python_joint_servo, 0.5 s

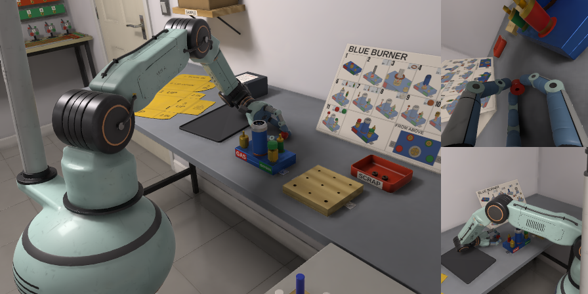R joints -14 64 69 -61 93 -35, 526 -85 883, -18 -94 -30, 4 29 -95, 21, tips 0 -15 143, 19 8 146, -19 7 146. Torso joints 276. Base. Camera -367 -664 1404, 64 61 -46, 65 -75 -9
arm.servo_j([-0.239, 1.124, 1.200, -1.071, 1.615, -0.613])
arm.gripper.move(0.021)
arm.move_thumb(0.000, -0.015, 0.143)
arm.move_index(0.019, 0.008, 0.146)
arm.move_middle(-0.019, 0.007, 0.146)
torso.move(0.276)
base.move(0.000, 0.000, 0.000)

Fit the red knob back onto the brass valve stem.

arm.servo_j([-0.239, 1.122, 1.202, -1.071, 1.615, -0.614])
arm.gripper.move(0.028)
arm.move_thumb(0.000, -0.018, 0.143)
arm.move_index(0.020, 0.009, 0.145)
arm.move_middle(-0.021, 0.009, 0.146)
